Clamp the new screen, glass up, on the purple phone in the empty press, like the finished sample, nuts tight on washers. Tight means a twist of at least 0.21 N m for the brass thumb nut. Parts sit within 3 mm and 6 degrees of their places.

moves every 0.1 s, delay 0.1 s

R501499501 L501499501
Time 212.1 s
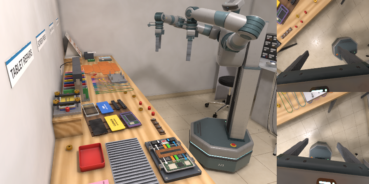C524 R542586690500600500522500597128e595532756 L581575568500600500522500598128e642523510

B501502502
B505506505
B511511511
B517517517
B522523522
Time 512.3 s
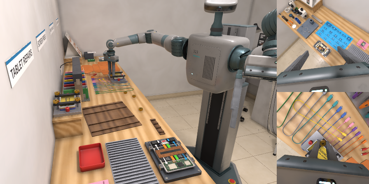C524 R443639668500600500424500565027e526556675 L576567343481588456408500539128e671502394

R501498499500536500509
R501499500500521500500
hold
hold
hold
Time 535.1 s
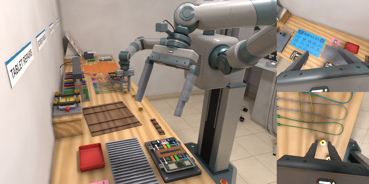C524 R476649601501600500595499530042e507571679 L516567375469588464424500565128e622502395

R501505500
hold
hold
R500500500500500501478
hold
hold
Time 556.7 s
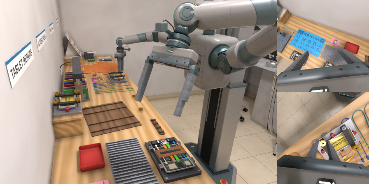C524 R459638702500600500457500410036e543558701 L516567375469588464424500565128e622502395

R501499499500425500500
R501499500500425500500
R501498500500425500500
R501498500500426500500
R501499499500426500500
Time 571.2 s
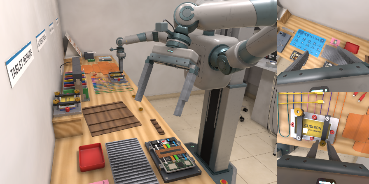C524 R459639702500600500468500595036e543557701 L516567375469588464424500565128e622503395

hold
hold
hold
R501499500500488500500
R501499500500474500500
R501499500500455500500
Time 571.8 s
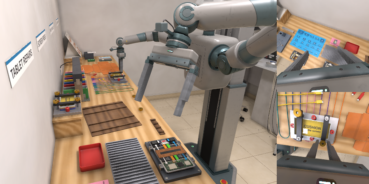C524 R459639702500600500466500594036e543557701 L516567375469588464424500565128e622503395

R501499500500442500500
R501498499500433501500
R501498499500428501500
R501499500500427501500
R501499500501426500500
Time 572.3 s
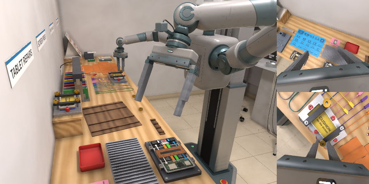C524 R459639702500600500408500540036e543556701 L516567375469588464424500565128e622503395

R501499500501426500500
R501499499501426500500
R501499499500426500500
R501498500500426500500
R501498500500426500500
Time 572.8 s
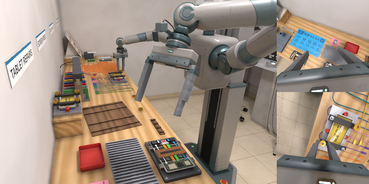C524 R459639702500600500417500444036e543556701 L516567375469588464424500565128e622503395

R501499500500426500500
R501499500500426500500
R501499500500426500500
R501499500500426500500
R501498500500426500500
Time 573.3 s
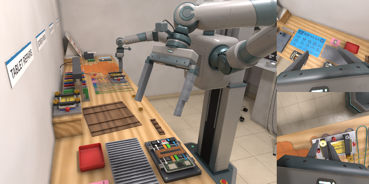C524 R459639702500600500504500400036e543556701 L516567375469588464424500565128e622503395

R501498499500426500500
R501498499500426500500
R501499499500426500500
R501499500500426500500
R501499500500426500500
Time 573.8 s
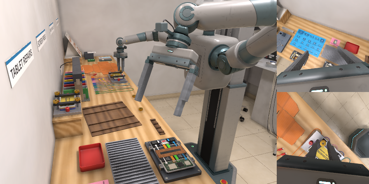C524 R459639702500600500581500441036e543556701 L516567375469588464424500565128e622503395

R501499500500426500500
R501499500500426500500
R501499500500426500500e499504500
R501498500500426500500
R501498500500427500500
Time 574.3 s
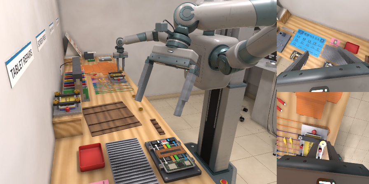C524 R459639702500600500589500546036e543556701 L516567375469588464424500565128e622503395

R501498500500436500500
R501499499500447500484
R501499499500465500500
R502499500501480500500
R501499500500491500500
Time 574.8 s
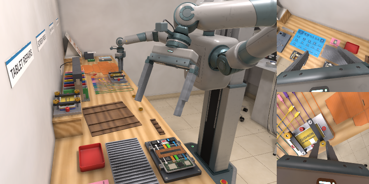C524 R459639702500600500534500594027e543556701 L516567375469588464424500565128e622503395

R502499500500496500492
hold
hold
hold
R501499500500512500500
R501499500500527500500
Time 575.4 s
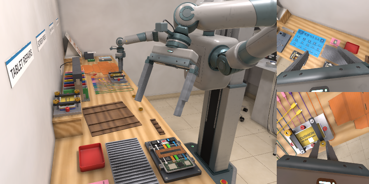C524 R459639702500600500528500596026e543556701 L516567375469588464424500565128e622503395

R501499500500545500500
R501499500500559500500
R501499499500568500500
R501499499500572500500
R501499499500574500500
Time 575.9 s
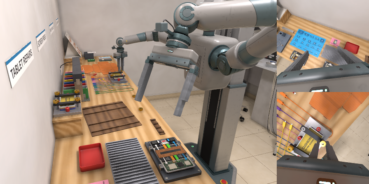C524 R459639702500600500570500572026e543556701 L516567375469588464424500565128e622503395

R501499499500574500500
R501499499500574500500
R501499499500574500500
R501499499500575500500
R500499499500575500500
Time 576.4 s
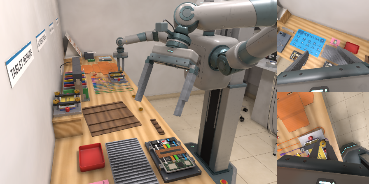C524 R459639702500600500595500470026e543556701 L516567375469588464424500565128e622503395

R500499499500575501500
R500499499500574501500
R499499499500574501500
R499499500500574501500
R499499500500575501500
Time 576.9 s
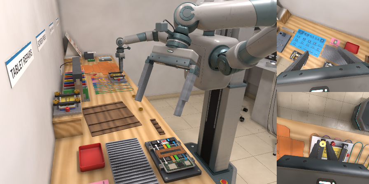C524 R459639702501600500525500403026e543556701 L516567375469588464424500565128e622503395

R499499500500575501500
R499499500500575501500
R499499501501575501500
R499499501501575501500
R499499501501575501500
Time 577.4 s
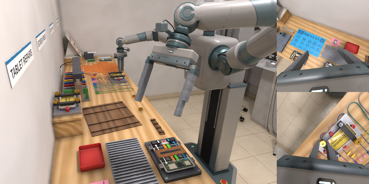C524 R459639702500600500431500427026e543555701 L516567375469588464424500565128e622503395

R500499501501575500500
R501499500500493500500
hold
hold
hold
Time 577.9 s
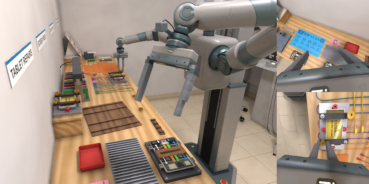C524 R459639702500600500402500479027e543555701 L516567375469588464424500565128e622503395

hold
R502499498499499500500
R502499498499504500500
R502499498499508500500
R501499499500511500500
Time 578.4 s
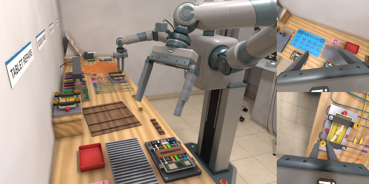C524 R459639702500600500410500456026e543555701 L516567375469588464424500565128e622503395

R501499499500513500500
R501499499500515500500
R501499499500515500500
R501499499500515500500
R501499499500514500500
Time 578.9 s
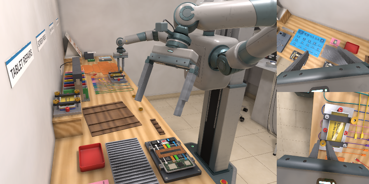C524 R459639702500600500404500472026e543555701 L516567375469588464424500565128e622503395

R501499499500514500500
R501499499500514500500
R501499499500514500500
R501499499500512500500
R501499499500509500500
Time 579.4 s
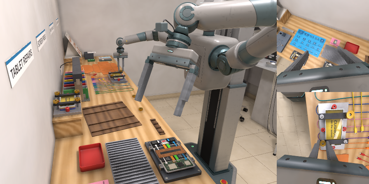C524 R459639702500600500401500490026e543555701 L516567375469588464424500565128e622503395

R501499500500507500500
R501499500500506500500
R501499500500506500500
R501499500500506500500
R501499500500499500500
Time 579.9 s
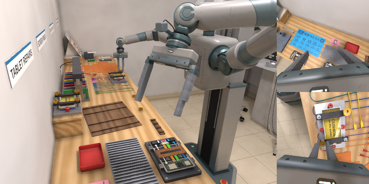C524 R459639702500600500400500499026e543555701 L516567375469588464424500565128e622503395

hold
hold
hold
hold
R501499500500499500510
